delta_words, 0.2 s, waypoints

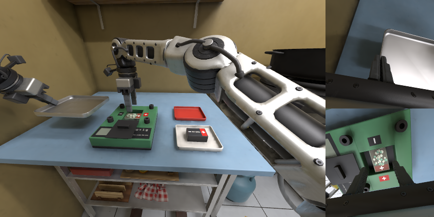R -130 198 414, 0 100 0, 5 0 100, 58. L -435 173 392, 4 77 64, 100 0 -5, 2. Base. Camera 291, 0 46 89, 100 0 0

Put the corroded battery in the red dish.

R down 21 tipaway 0 L up 1 tipaway 0 close 2 B500500500
